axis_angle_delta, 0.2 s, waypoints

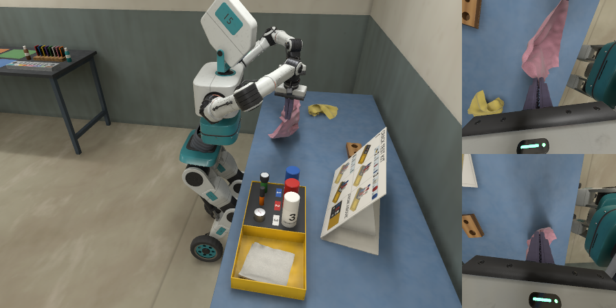R 382 -125 201, 1 21 -98, -97 23 4, 2. L 387 85 201, -1 -10 -99, -92 -40 5, 3. Base. Camera 331 -1447 888, -14 81 -57, 99 16 -1

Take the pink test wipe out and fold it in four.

right position: 0.5 -0.3 -1.0; rotation: 0.02 0.04 1.00 0.5; gripper: 0.3
left position: 0.7 0.2 -1.1; gripper: 0.3
base: 0.0 0.0 0.0
